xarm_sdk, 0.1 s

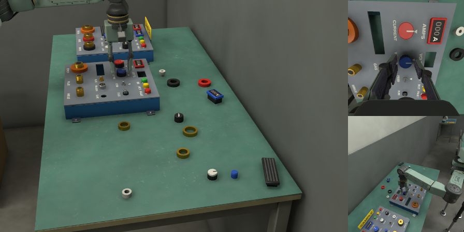R 703 166 85, 0 0 -100, 95 -30 1, 41. Base. Camera 220 -1000 664, 43 74 -52, 87 -50 1
arm.set_servo_cartesian([703.2, 165.6, 85.3, 179.7, 0.0, 72.5])
arm.set_gripper_position(289)
base.move(0.0, 0.0, 0.0)

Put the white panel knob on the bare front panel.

arm.set_servo_cartesian([703.2, 147.2, 111.3, 179.8, 0.0, 72.5])
arm.set_gripper_position(268)
